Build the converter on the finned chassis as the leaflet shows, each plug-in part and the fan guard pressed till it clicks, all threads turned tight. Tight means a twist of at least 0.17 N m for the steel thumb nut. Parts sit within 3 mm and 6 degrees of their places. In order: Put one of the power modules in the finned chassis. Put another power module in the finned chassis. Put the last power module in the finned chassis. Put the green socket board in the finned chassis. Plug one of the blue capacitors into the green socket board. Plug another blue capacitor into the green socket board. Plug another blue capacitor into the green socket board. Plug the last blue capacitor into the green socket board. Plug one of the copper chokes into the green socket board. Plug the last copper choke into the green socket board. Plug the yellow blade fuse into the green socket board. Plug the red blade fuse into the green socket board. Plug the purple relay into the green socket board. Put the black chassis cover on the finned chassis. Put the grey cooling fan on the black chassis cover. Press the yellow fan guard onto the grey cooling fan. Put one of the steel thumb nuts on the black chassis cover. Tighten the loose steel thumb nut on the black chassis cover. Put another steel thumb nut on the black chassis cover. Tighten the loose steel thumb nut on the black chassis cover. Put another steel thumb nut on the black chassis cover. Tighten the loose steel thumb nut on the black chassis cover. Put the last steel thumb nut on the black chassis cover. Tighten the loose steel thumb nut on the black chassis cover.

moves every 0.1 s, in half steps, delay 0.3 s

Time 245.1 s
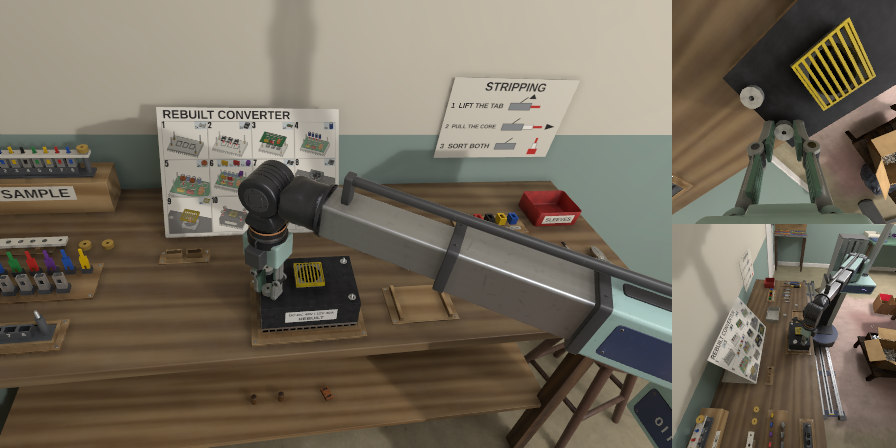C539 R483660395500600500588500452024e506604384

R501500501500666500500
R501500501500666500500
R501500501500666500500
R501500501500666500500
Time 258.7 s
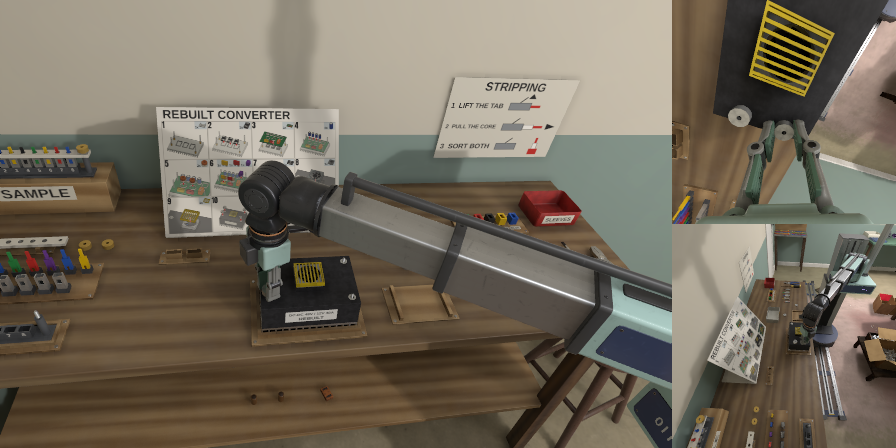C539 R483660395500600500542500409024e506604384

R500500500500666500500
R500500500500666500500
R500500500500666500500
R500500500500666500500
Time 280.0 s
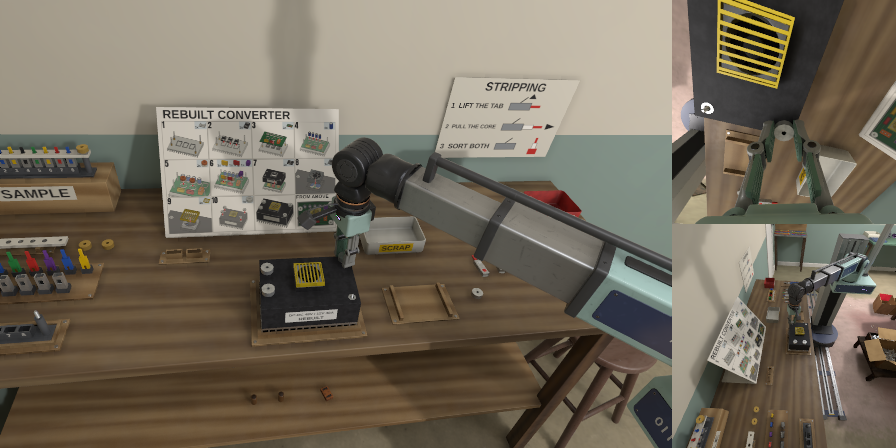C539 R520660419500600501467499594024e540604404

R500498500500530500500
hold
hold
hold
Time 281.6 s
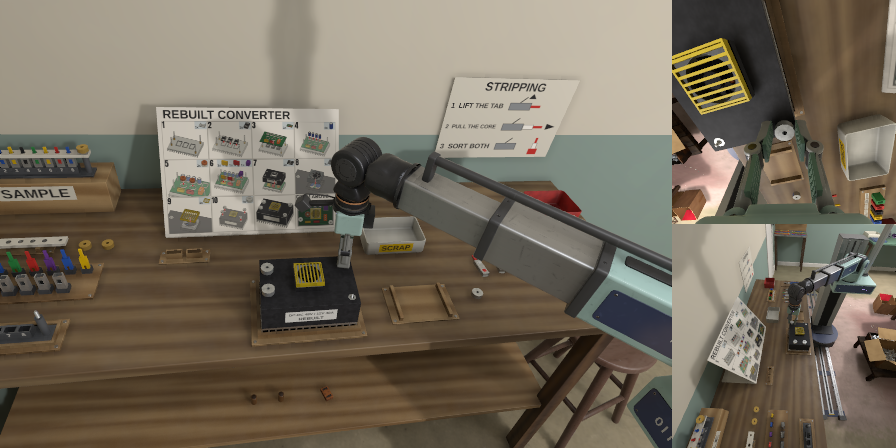C539 R520660419501600501500499600029e540604404

R500500500500334500500
R500500500500336500500
R500500500500334500500
R500500500499336499500
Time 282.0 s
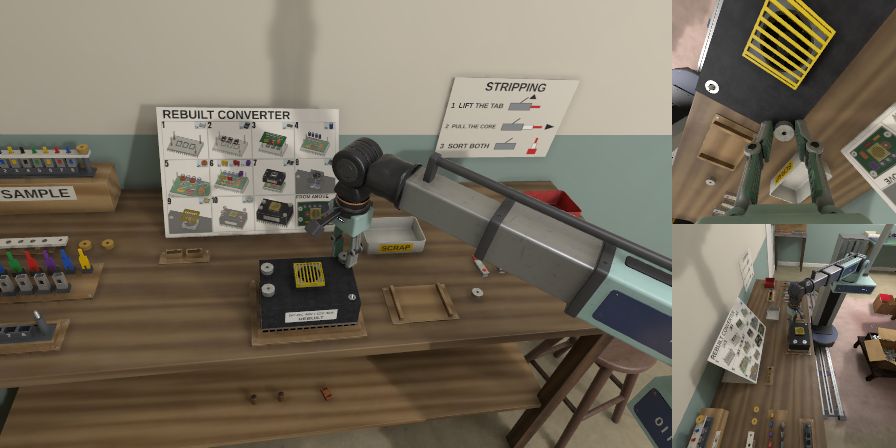C539 R520660419500600501424499565029e540604404

R500500500499334499500
R500500500500336500500
R500500500500334500500
R500498500500336500500
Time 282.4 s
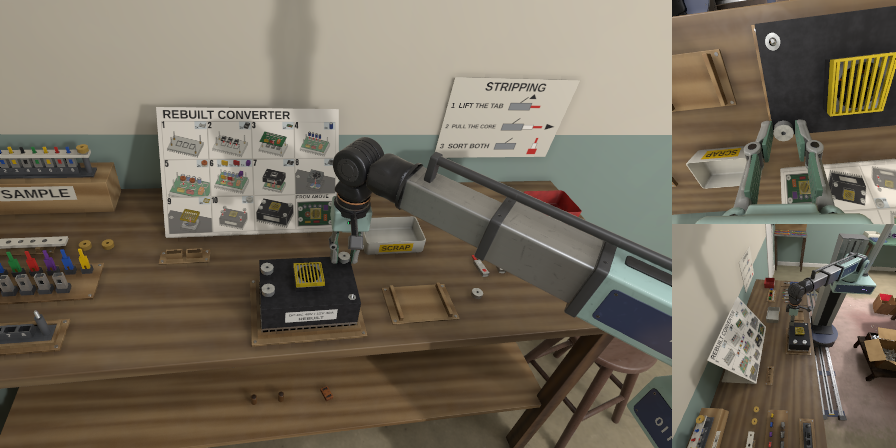C539 R520660419499600500402499482029e540604404

R500498500500334500500
R500500500500336500500
R500500500500334500500
R500500500500336500500
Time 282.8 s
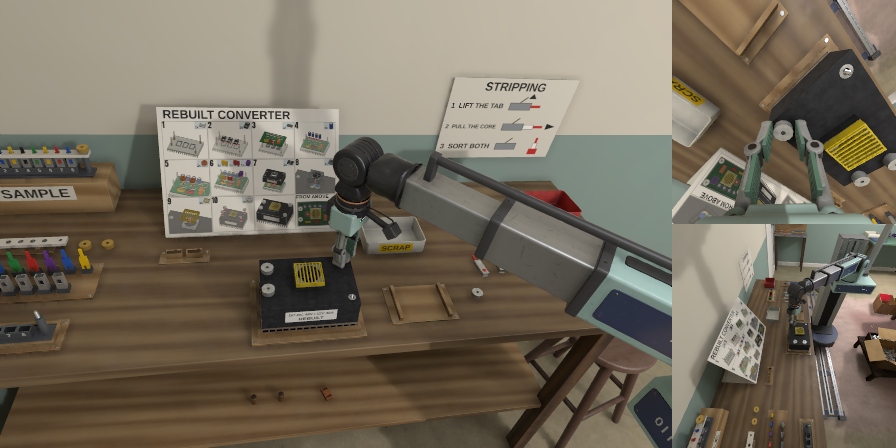C539 R520660419499600500452499412029e540604404

R500500500500334500500
R500500500500336500500
R500500500500334500500
R500500500500336500500
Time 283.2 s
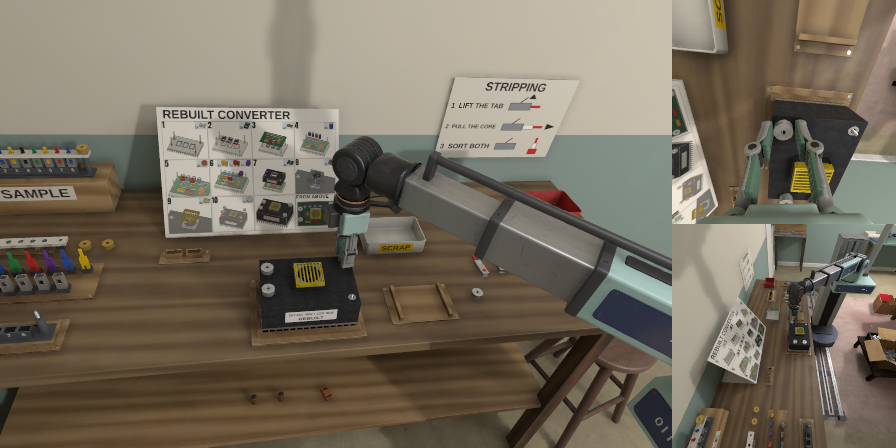C539 R520660419500600499527499404029e540604404

R500500500500334500500
R500500500500336500500
R500500500500342500500
R500500500500384500500
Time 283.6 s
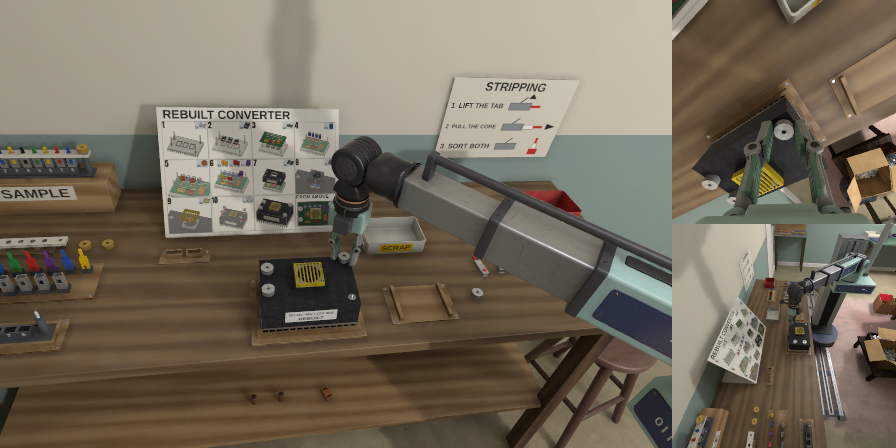C539 R520660419501600499595499470029e540604404

R500500500500432500471
hold
hold
hold
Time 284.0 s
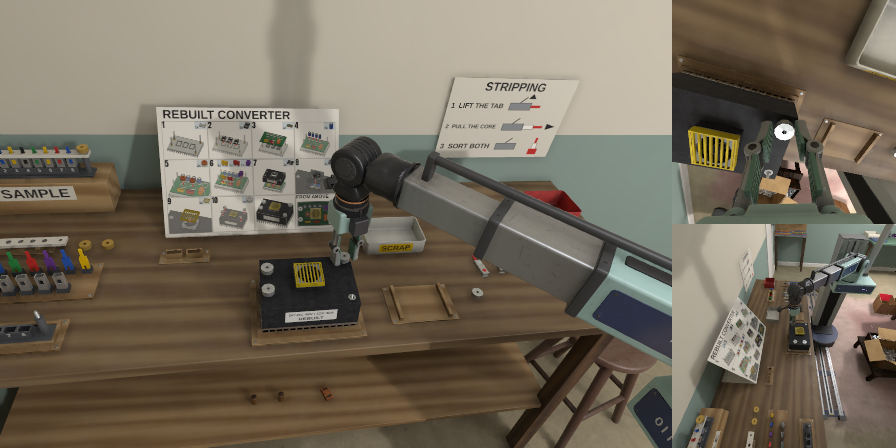C539 R520660419501600500590499544029e539604404

R500500500500508500500
R500500500500548500500
R500500500500596500500
R500500500500636500500
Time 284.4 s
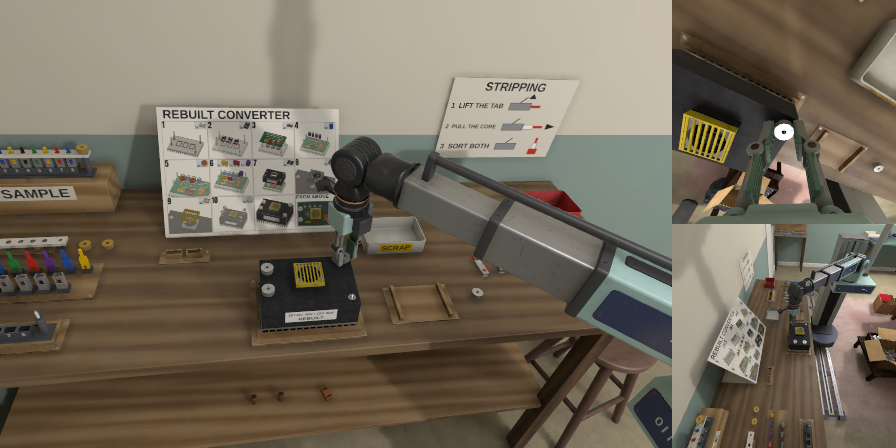C539 R520660419501600500579499561024e540604404

R500500500500654500500
R500500500500662500500
R500500500500664500500
R500498500500666500500
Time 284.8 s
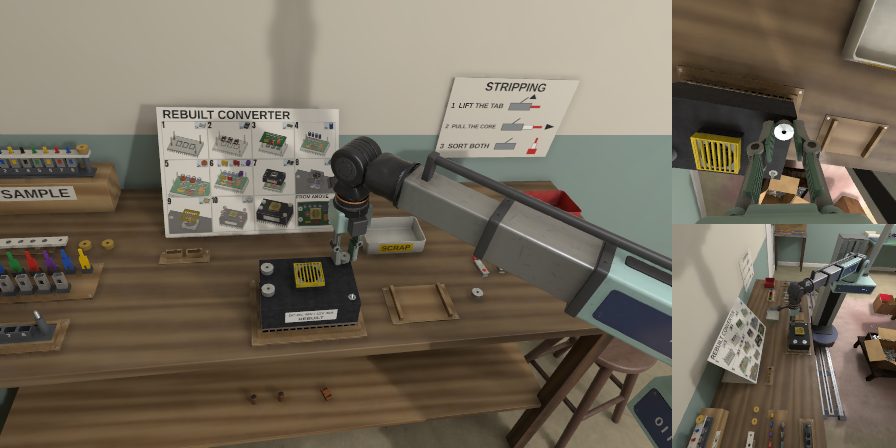C539 R520660419501600500596499526024e539604404

R500498500500666500500
R500498500500666500500
R501498499500664500500
R501498499500664500500
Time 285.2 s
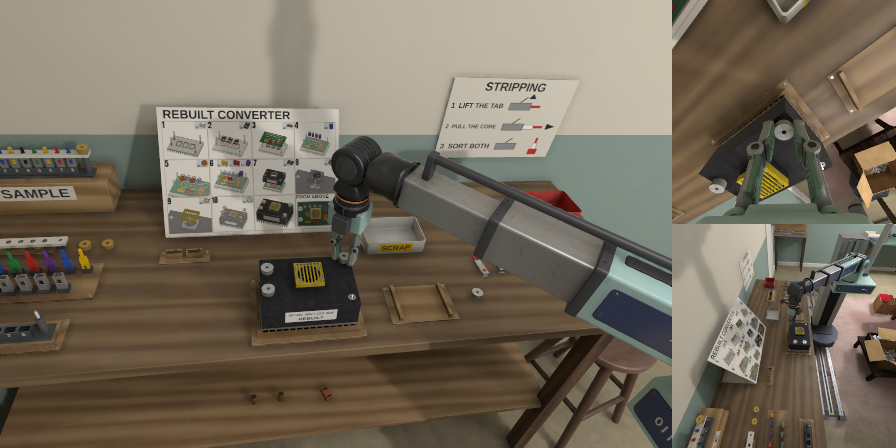C539 R520660419501600499582499443024e540604405

R501498499500664500500
R501498499500666500500
R501498499500666500500
R501498499500666500500
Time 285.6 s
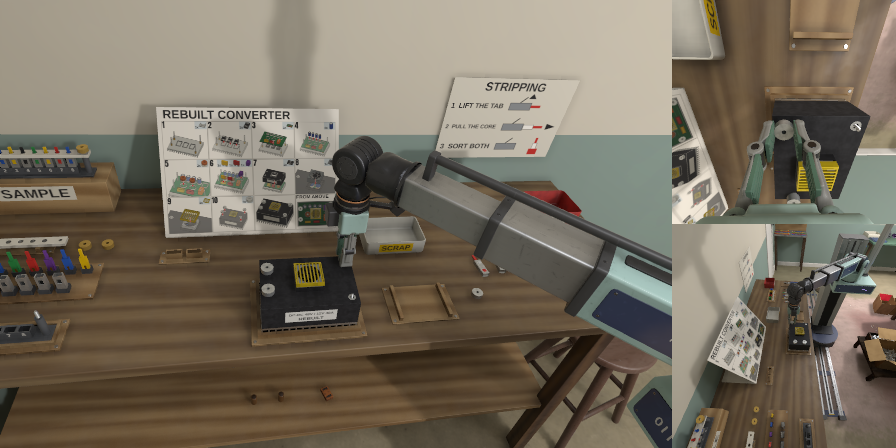C539 R520660419500600499519499402024e540604405

R501498499500666500500
R501498499500664500500
R500498497499664499500
R500498497499664499500
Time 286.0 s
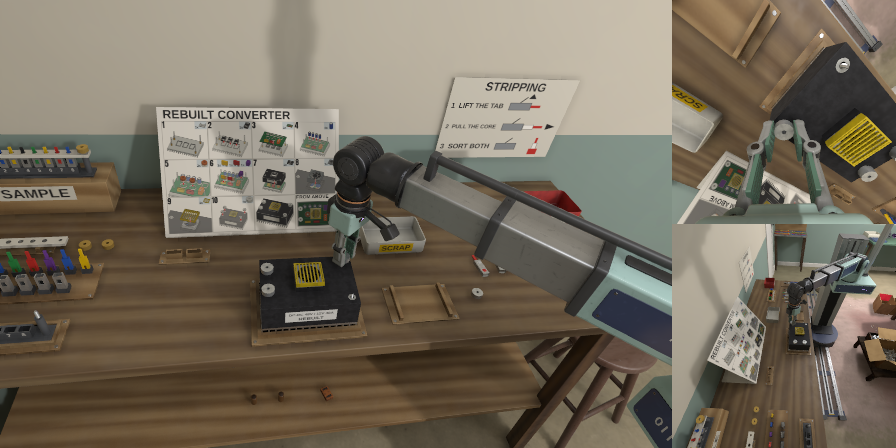C539 R520660419499600500428499431024e541604404

R500498497499666499500
R499498499499666499500
R499498499500666500500
R499498499500666500500
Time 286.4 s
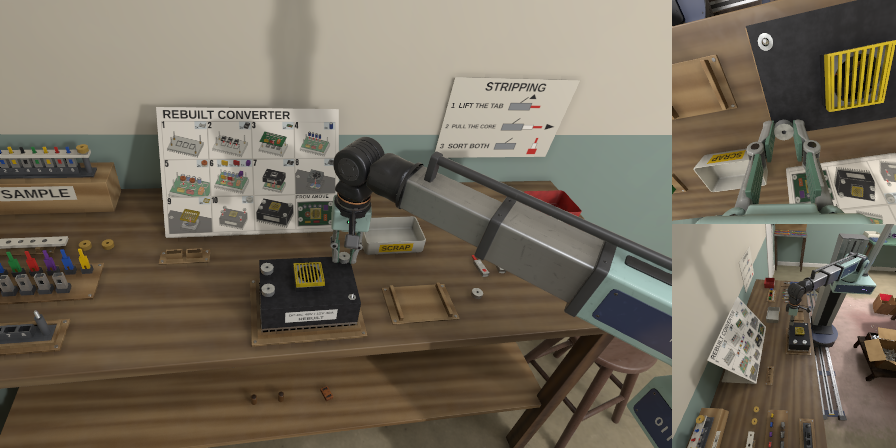C539 R520660419499600501401499512024e541604404

R499498499500664500500
R499498499499664501500
R499498499499656501500
R500498500499616501500
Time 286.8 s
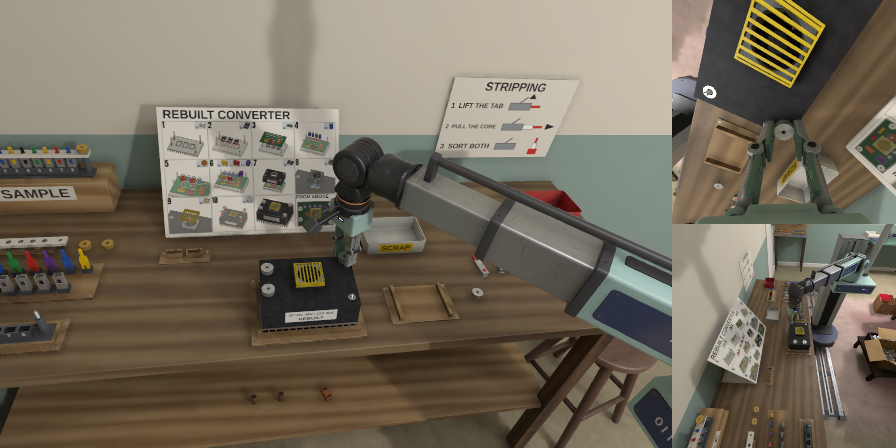C539 R520660419500600501447499585024e540604404

R500498500499568501500
hold
hold
hold
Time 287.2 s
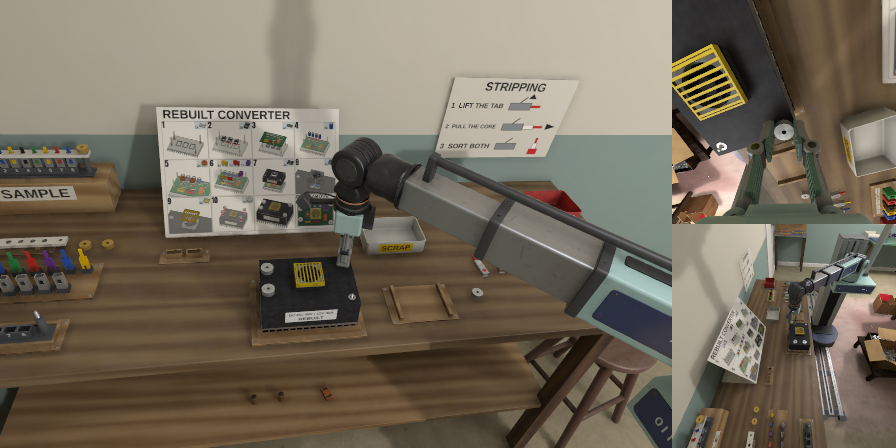C539 R520660419501600501526499597024e540604404

hold
R500498500500502500510
R500498500500500500505
hold
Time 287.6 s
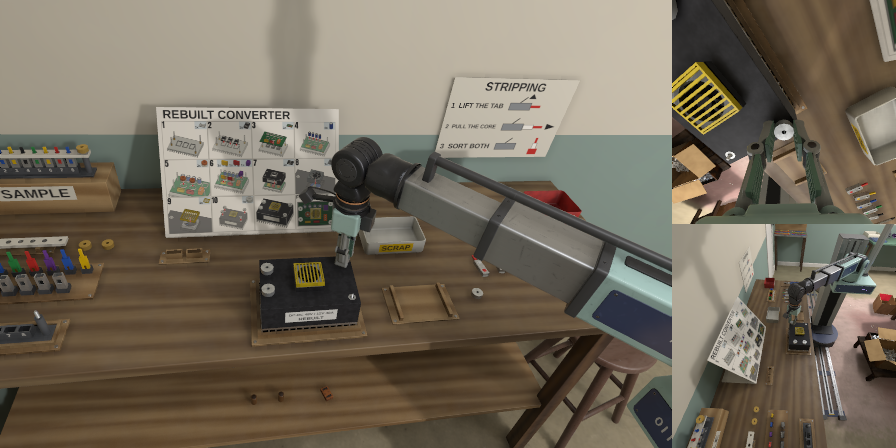C539 R520660419501600501538499592024e540604404

hold
R500500500499492501500
R500500500500452500500
R500500500500404500500
